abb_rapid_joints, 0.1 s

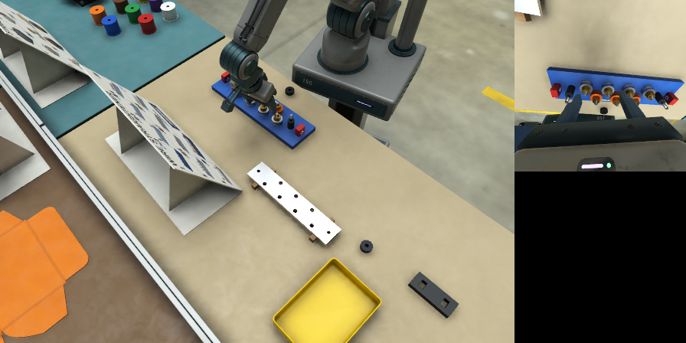R joints 8 22 -5 115 -2 62 -10, 417 -91 95, -33 2 -94, -3 -100 -1, 70. Torso joints 505. Base. Camera 1035 323 883, -45 -32 -83, -53 85 -4
MoveAbsJ [8.5,21.6,-4.7,115.3,-1.7,62.4,-10.4], vmax, fine, tool0;
g_MoveTo 69.9;
Set_torso [505.0];
Set_base [0.0,0.0,0.0];

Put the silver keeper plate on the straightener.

MoveAbsJ [4.2,22.8,0.5,112.1,-5.3,58.9,-18.0], vmax, fine, tool0;
Set_base [-0.1,0.0,0.0];
